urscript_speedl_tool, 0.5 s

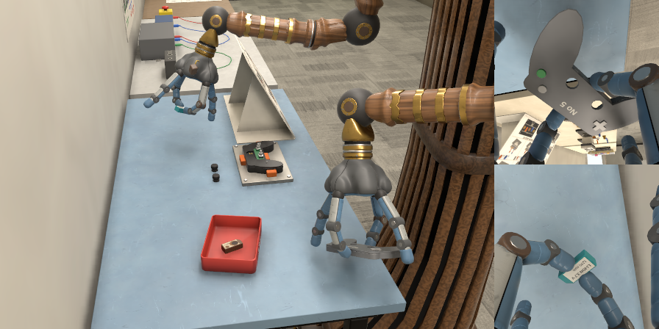R -204 602 1389, -39 90 -21, -61 -8 79, 15, tips 0 -17 161, 124 0 174, 0 18 161, -117 0 177. L 213 652 800, -1 87 -48, 78 31 54, 51, tips 0 36 178, 116 0 177, 0 -35 178, -116 0 177. Base. Camera 740, -1 49 87, 100 2 0

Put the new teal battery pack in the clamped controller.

speedl(in_tool([-0.023, -0.167, 0.011, 0.10, -0.28, -0.99]), a=5) # right
rq_move(254) # right
set_thumb([0.000, 0.000, 0.000]) # right
set_index([0.000, 0.000, 0.000]) # right
set_middle([0.000, 0.000, 0.000]) # right
set_ring([0.000, 0.000, 0.000]) # right
speedl(in_tool([0.000, 0.000, 0.000, 0.00, 0.00, 0.00]), a=5) # left
rq_move(208) # left
set_thumb([0.000, 0.000, 0.000]) # left
set_index([0.000, 0.000, 0.000]) # left
set_middle([0.000, 0.000, 0.000]) # left
set_ring([0.000, 0.000, 0.000]) # left
set_base([0.000, 0.000, 0.000])
